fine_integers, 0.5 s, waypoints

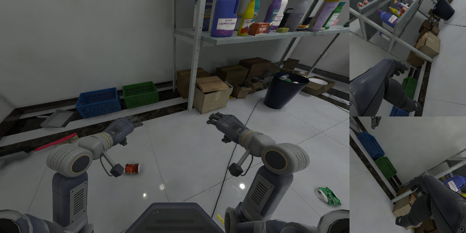R 440 -178 516, 57 0 -82, 67 57 47, 80, tips 15 0 124, 21 94 125, 4 94 125, -13 94 122, -27 93 108. L 444 184 496, 56 3 -83, -70 56 -45, 90, tips 15 5 124, 21 -100 126, 4 -99 126, -13 -99 122, -27 -97 106. Base. Head 0 42. Camera 115 0 892, 74 0 -67, 0 -100 0
44049,-17812,51598,11900,22833,3795,7955,1509,-46,12442,2145,9413,12536,397,9405,12523,-1273,9421,12188,-2721,9312,10773,44375,18431,49579,-12283,22781,-3425,8964,1519,534,12420,2129,-9966,12552,407,-9893,12582,-1276,-9895,12214,-2746,-9680,10617,0,0,0,0,7344

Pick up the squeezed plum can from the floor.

44075,-17796,51571,11901,22836,3806,8006,1534,-68,12436,2140,9364,12529,402,9368,12521,-1269,9412,12183,-2770,9503,10697,46840,23126,30595,-16121,21638,227,9600,1528,1134,12318,2129,-10465,12452,413,-10580,12553,-1276,-10595,12114,-2816,-10364,10227,8,1,0,-20,7322
